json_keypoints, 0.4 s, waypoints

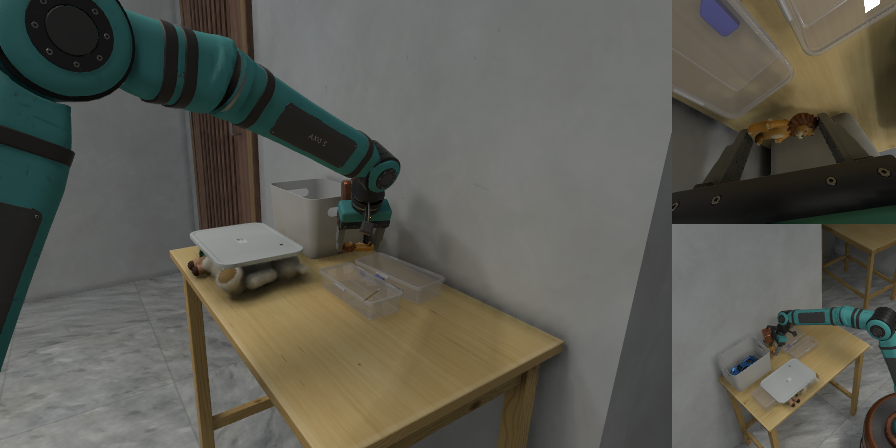R 713 -512 54, 45 9 -89, -19 98 0, 78. Base. Camera -204 -440 370, 96 -2 -28, -2 -100 1
{"arm": {"points": [658.6, -523.0, 160.9, 722.1, -560.7, 54.3, 703.6, -464.0, 54.5]}, "base": [0.0, 0.0, 0.000]}

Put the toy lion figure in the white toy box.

{"arm": {"points": [563.8, -437.2, 206.3, 597.9, -495.7, 97.7, 625.2, -411.2, 97.1]}}
